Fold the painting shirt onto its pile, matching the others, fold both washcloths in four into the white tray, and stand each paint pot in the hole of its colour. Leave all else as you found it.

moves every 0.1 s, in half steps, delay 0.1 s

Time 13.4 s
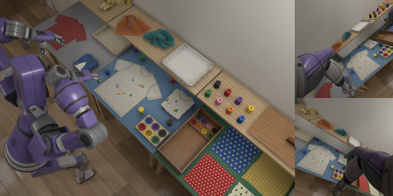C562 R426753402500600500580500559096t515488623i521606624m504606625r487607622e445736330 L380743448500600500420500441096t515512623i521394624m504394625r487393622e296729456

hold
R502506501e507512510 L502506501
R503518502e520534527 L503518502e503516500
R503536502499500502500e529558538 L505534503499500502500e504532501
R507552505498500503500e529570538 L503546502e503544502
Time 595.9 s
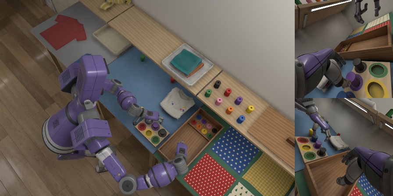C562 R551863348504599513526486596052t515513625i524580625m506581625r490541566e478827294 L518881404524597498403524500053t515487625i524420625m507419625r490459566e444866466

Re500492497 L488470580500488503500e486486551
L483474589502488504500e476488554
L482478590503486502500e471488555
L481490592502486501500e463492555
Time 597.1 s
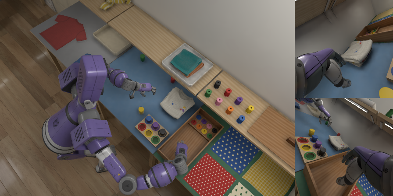C562 R551863348504599513526486596052t515513625i524580625m506581625r490541566e478826294 L505874458521598506406522475053t515487625i524420625m507419625r490459566e420858498

L474500595500488500500
L477500591500488503500
L477500594500486503500
L479502591500486500500
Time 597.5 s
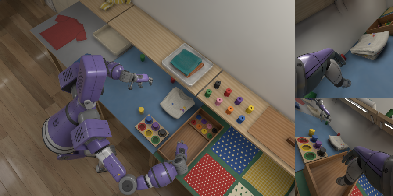C562 R551863348504599513526486596052t515513625i524580625m506581625r490541566e477826294 L500875477520598507408521467053t515487625i524420625m507419625r490459566e408851508

L480502594500488500500e446452531
L483502593500488500500e454452526
L484502594500488500500e461454521
L487506591499488502500e467462516
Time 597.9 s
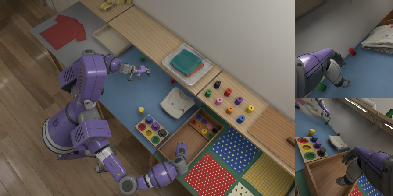C562 R551863348504599513526486596052t515513625i524580625m506581625r490541566e478826294 L496875496519598509411521459053t515487625i524420625m507419625r490459566e397842514

L488508592500488503500
L490508596500486500500
L492510595500488500500
L493512596500488500500
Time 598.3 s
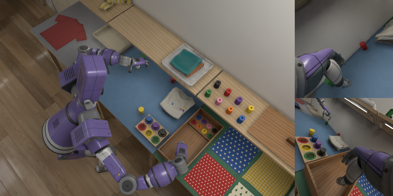C562 R551863348504599513526486596052t515513625i524580625m506581625r490541566e478826294 L494876515517598510415520451053t515487625i524420625m507419625r490459566e391835517

L493514596502488501500
L496516595500486500500
L497516594500488500500
L498520592500488500500
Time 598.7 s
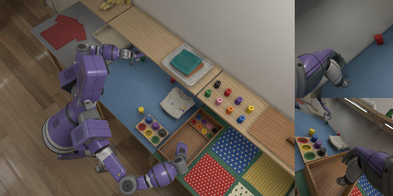C562 R551863348504599513526486596052t515513625i524580625m506581625r490541566e478826294 L493879535516598511419519444053t515487625i524420625m507419625r490459566e390833517

L499522588502490501500
L499524573502492501500
L501520554500494500500
L501512530
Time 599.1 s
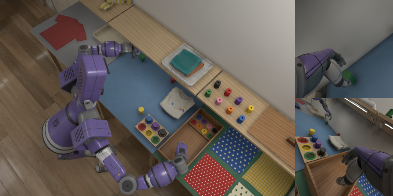C562 R551863348504599513526486596052t515513625i524580625m506581625r490541566e478826294 L493883553514598512423519439053t515487625i524420625m507419625r490459566e393835517

hold
hold
hold
hold
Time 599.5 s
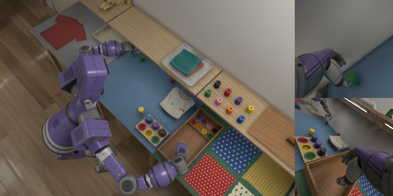C562 R551863348504599513526486596052t515513625i524580625m506581625r490541566e478826294 L493885556514598512424519437053t515487625i524420625m507419625r490459566e394836516

hold
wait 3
L502508501
L503518502e506502499
L503528502
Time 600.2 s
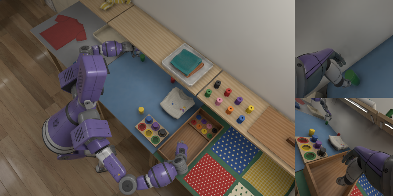C562 R551863348504599513526486596052t515513625i524580625m506581625r490541566e478826294 L493886556514598512424519437053t515487625i524420625m507419625r490459566e394836516

L502530501
L501532498
L498530499
L498526499
